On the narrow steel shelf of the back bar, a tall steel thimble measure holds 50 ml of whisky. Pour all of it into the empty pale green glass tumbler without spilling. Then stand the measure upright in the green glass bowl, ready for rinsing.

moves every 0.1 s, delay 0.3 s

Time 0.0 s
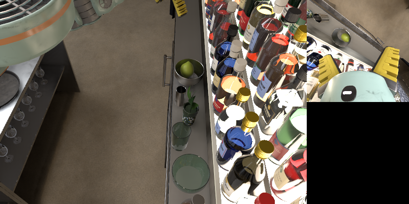C552 R514643469499600500435499576087e484593442

hold
R504501498502500500500
R509502494504501500492
R518506487508502499500
R527510480513502499487
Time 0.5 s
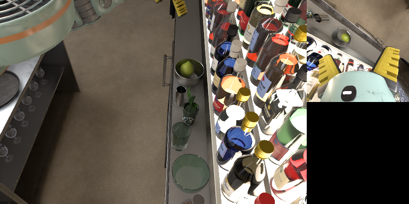C552 R514643469499600501435499576087e485594442

R530516473517503497500
R529521468518505495489
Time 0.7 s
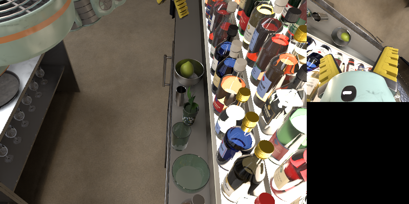C552 R516644468499600504436496577083e485594440

R524527466517506493500e498527452
R519532466515506490493e490528453
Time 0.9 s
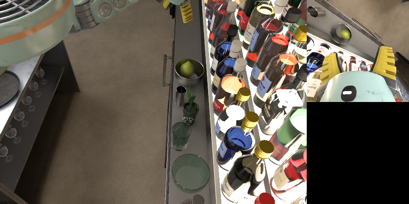C552 R522646463500599514437489577074e488597435

R511528472511506490500
R503520484506504493500
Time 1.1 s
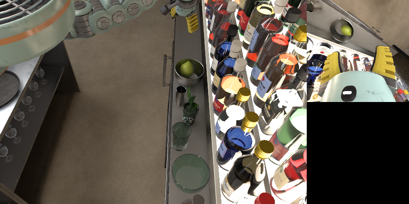C552 R528651457505596526440482578067e489604427

R500511491503503495500e488516491
R499511493502502496500e488520498
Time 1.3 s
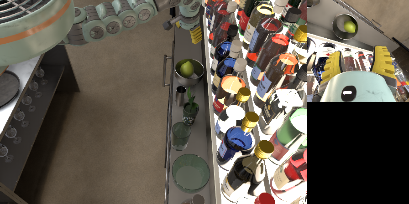C552 R531658450512593535442478578064e488609417

R501507494502501495500e489525505
R502506495502501495500e489529515
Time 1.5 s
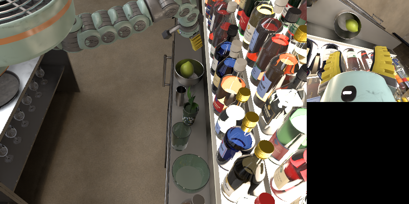C552 R532660447517591538443478579064e485614413

R500511492502503497500e489530518
R498514491502504497500e489524516
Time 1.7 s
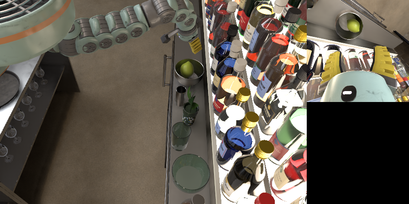C552 R532662446521590539443479579064e483617412

R498513491501503496500e487519515
R496512490501503494500e485520522
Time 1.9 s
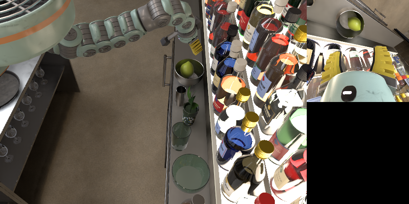C552 R532663444524588540443479580064e480623414

R493515488501504494500e483522525
R491518487501505494500
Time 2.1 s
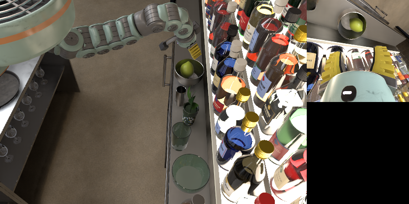C552 R531667442528587541445480581064e477630419

R492517487501505493500
R488517486501505492500
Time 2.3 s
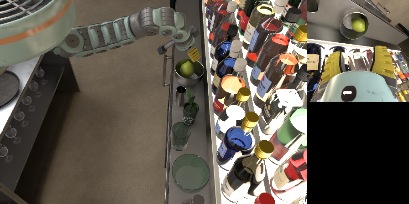C552 R530669440532585541446481582064e475632422

R482518484501506491500
R477520482501507490500
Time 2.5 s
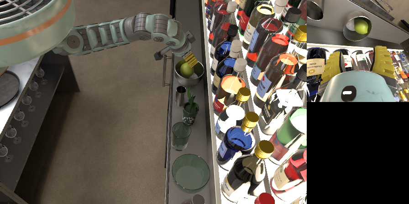C552 R528674437539583540449483584064e470638428

R474521479500507489500
R471522476500508489500e467528507
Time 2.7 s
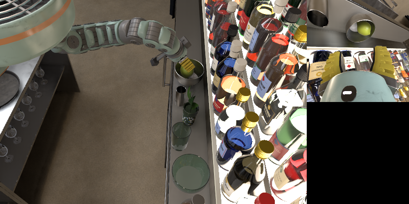C552 R526676434543581540450484585064e468640429

R470523473500509488500e463536500
R471524472499510486500e459538497
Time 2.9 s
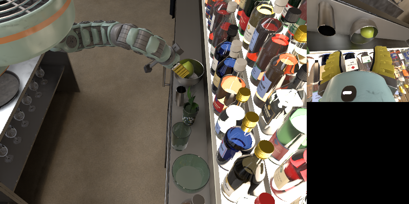C552 R519682429553576537455488588064e459646434

R475525473499511486500e462531499
R483524479499513488500e470521505
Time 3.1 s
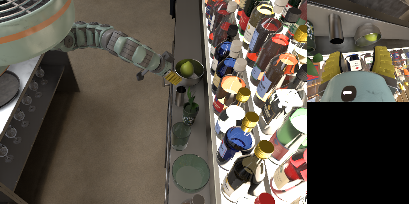C552 R512686423561571534460492591064e452653434

R492520485499513490500e480513509
R498513493499511494500e487508509
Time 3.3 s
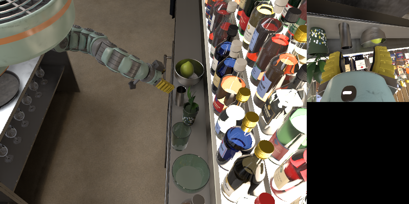C552 R507692418570565528466496594064e444660434

R501508498499507497500e491506506
R501503500500504499500
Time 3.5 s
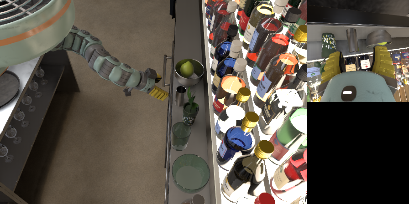C552 R505696414577560521475499597064e439663436

hold
hold
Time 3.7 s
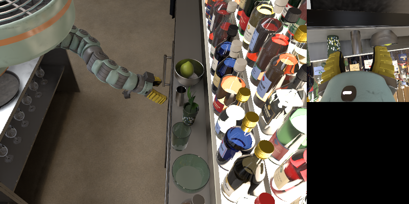C552 R505698414580558517479500598064e438664436

hold
R504502501
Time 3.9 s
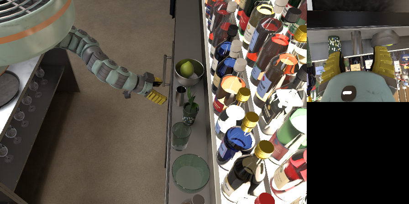C552 R505698414580558515482500598064e437664437

R510504500500500499500
R518507500
R524510500
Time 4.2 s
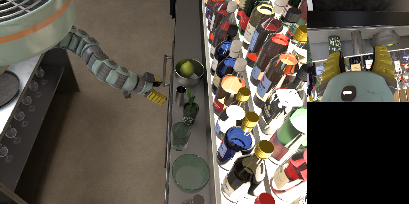C552 R505698414580558515482500598064e437664437

R529509501
R530507503
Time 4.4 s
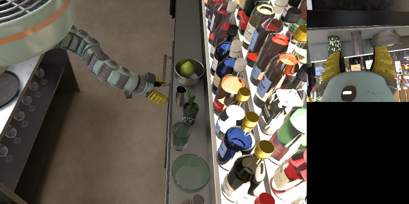C552 R507699414581557515482500598064e438665437

R528506504
R525505504
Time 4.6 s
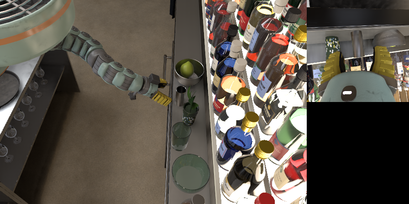C552 R513702414581557515482500598064e443666434

R519503503
R512502503
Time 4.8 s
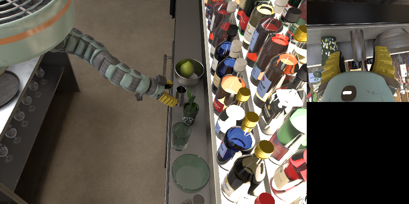C552 R519703415581557515482500598064e446667432

R506500500
hold
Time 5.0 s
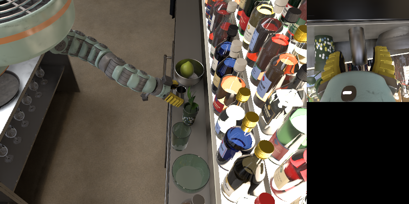C552 R523704415581557515482500598064e448667431

hold
R500500500500499500462
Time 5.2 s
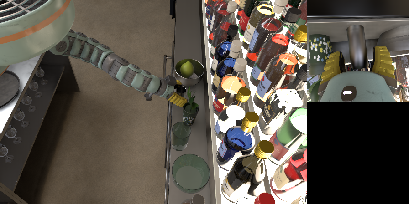C552 R526704416581557515482500598064e450667430

hold
hold
hold
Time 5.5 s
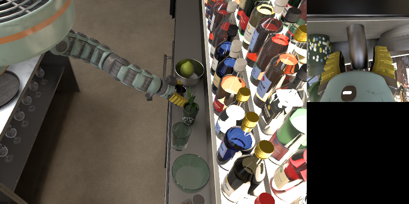C552 R526705416581557515482500598064e450667430

hold
hold
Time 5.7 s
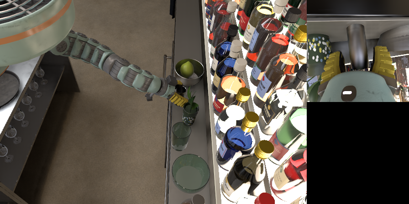C552 R526705416581557516481500598064e450667429

hold
hold
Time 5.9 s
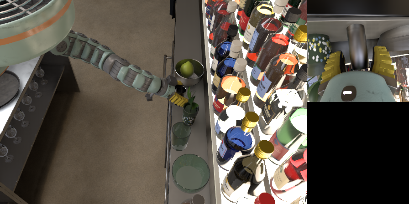C552 R526705416581557516481500598056e450667429

hold
hold
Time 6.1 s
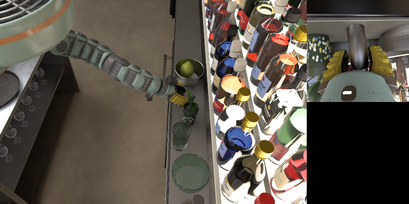C552 R526705416581557516481500598039e450667429

hold
hold
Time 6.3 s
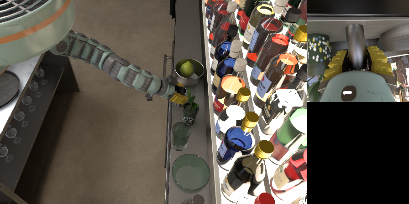C552 R526704416581557515481500598037e450667429

R499498501
R497495500
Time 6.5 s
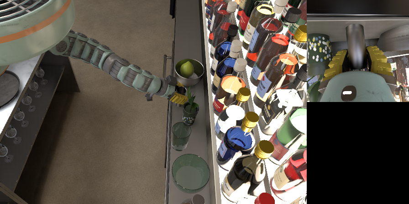C552 R526704416581557515481500598037e450667429

R492490498500499500500
R485487494499497500500
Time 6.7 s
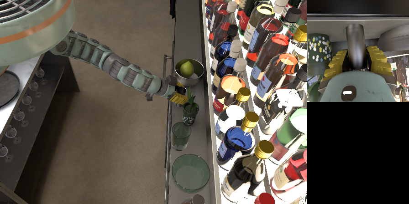C552 R526704416581557515481500598037e450667429

R479483487498495502500e495491500
R477481479496494503500
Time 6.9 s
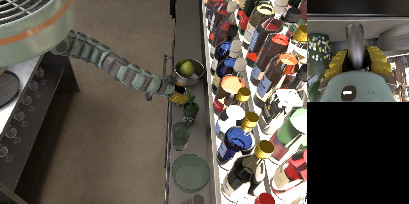C552 R526704416581557516481500598037e450667430

R479482468495494504500
R482485461493494506500
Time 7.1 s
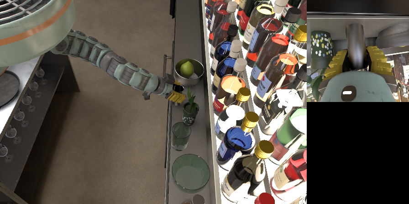C552 R523701415580557517479500598037e448666431

R486488459492495507500
R490491464492496507500
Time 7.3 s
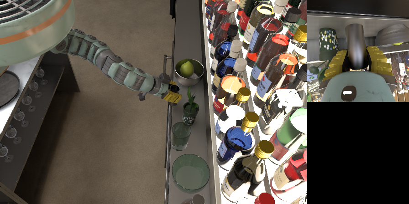C552 R517696410578560519474503597037e447664428

R493495472493497505500
R496496481495498503500
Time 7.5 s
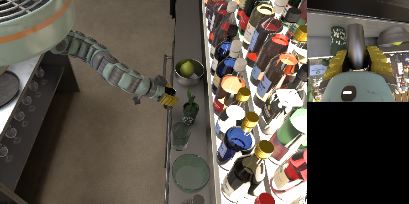C552 R514694404575563519471505596037e448664425

R498498491498499502500
R500499497
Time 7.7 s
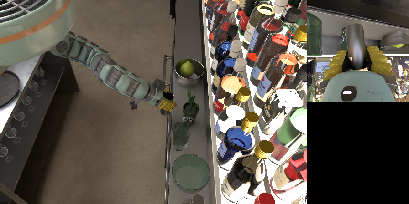C552 R512693397571568518468509594037e449663419

hold
hold
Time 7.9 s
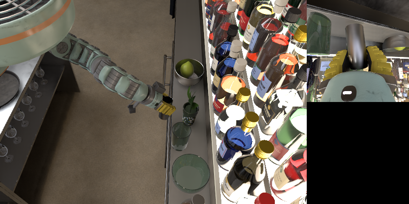C552 R511692392569570516466512593037e450663415

R499498495498499501500
R498496488496499503500
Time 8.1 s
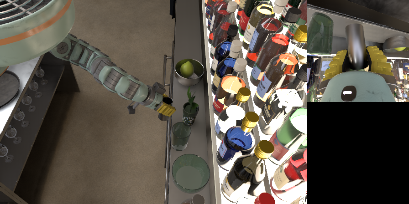C552 R511692391569571516466512593037e450663415

R497493477493497506500
R497491469490496509500
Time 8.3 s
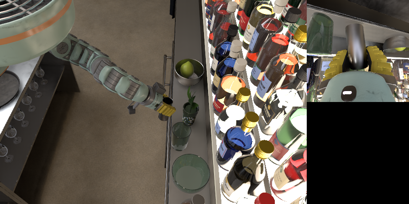C552 R511692391569571516466512593037e450663415

R498489463488495510500
R498489461487495511500
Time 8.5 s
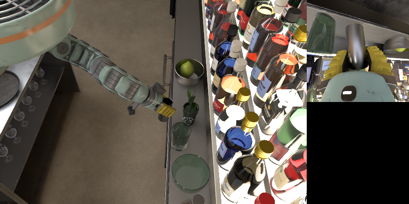C552 R510691389567572515465514593037e451662413

R501490461487494512500
R504492464487494513500
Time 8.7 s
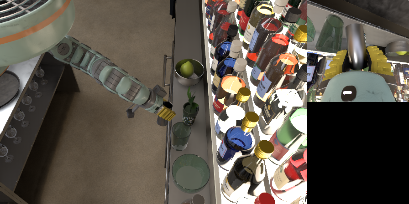C552 R510689383563577512461518590037e453661408

R508494468488494514500
R511497474488494514500
